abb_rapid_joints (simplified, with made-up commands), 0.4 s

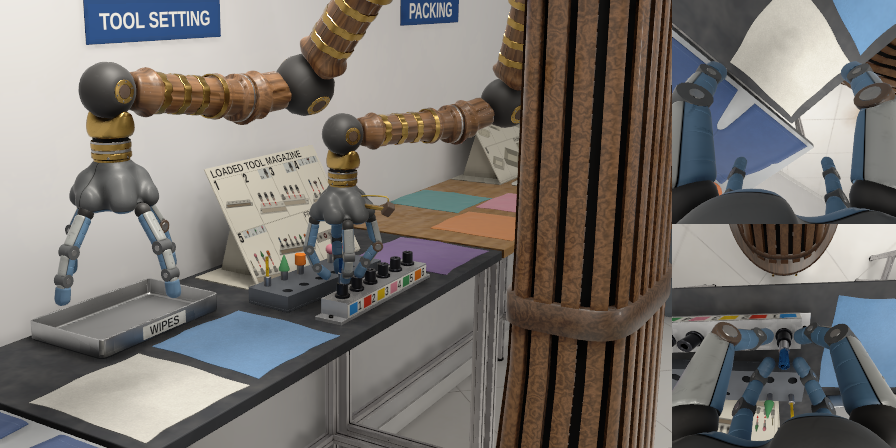R joints 57 28 -119 104 24 -90 22, 405 -9 97, 0 0 -100, 73 69 0, 47, tips 0 -34 179, 33 0 179, 0 33 179, -33 0 179. L joints -23 43 99 108 -43 -97 5, 438 569 231, 0 0 -100, 0 -100 0, 195, tips 0 110 179, 110 0 179, 0 -110 179, -110 0 179. Torso joints 696. Base. Camera -584 1523 648, 53 -81 -24, -84 -55 0
T_ROB_R: MoveAbsJ [56.6,27.5,-119.0,104.4,23.6,-89.9,22.0], v10, fine, tool0;
T_ROB_R: g_MoveTo 47.5;
T_ROB_R: Set_thumb [0.0,-33.9,179.0];
T_ROB_R: Set_index [32.9,0.1,178.7];
T_ROB_R: Set_middle [-0.1,33.2,178.7];
T_ROB_R: Set_ring [-33.4,0.2,178.7];
T_ROB_L: MoveAbsJ [-23.3,43.1,98.7,108.0,-42.8,-97.4,4.7], v10, fine, tool0;
T_ROB_L: g_MoveTo 195.4;
T_ROB_L: Set_thumb [0.0,109.8,178.8];
T_ROB_L: Set_index [109.8,0.0,178.8];
T_ROB_L: Set_middle [-0.1,-109.8,178.8];
T_ROB_L: Set_ring [-109.8,0.0,178.8];
Set_torso [695.6];
Set_base [0.0,0.0,0.0];

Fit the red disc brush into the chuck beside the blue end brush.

T_ROB_R: MoveAbsJ [56.4,28.1,-117.6,108.4,24.5,-93.9,22.6], v80, fine, tool0;
T_ROB_R: g_MoveTo 50.1;
T_ROB_R: Set_thumb [0.0,-34.8,179.0];
T_ROB_R: Set_index [34.6,0.1,178.8];
T_ROB_R: Set_middle [-0.1,34.9,178.9];
T_ROB_R: Set_ring [-35.1,0.2,178.8];
